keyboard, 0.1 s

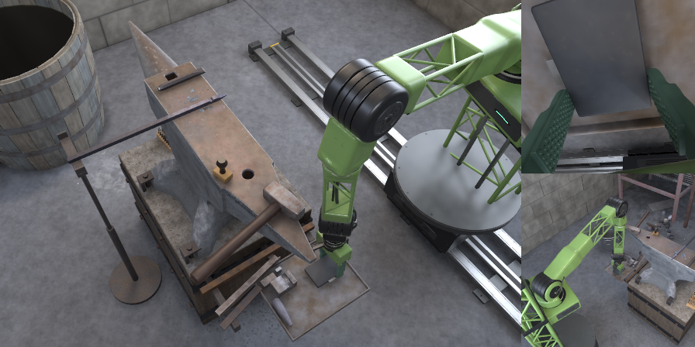R 236 1337 622, 7 99 -10, -54 12 83, 71. Camera 1736, 1 81 59, 100 -1 0

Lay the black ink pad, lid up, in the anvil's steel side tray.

> f1 x9
